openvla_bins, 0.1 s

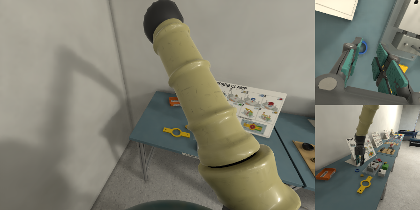R 297 74 882, 0 77 63, -30 60 -74, 31. Base. Camera 698, 0 -78 -63

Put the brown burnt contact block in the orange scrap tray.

137 131 111 128 128 128 73 128 128 128
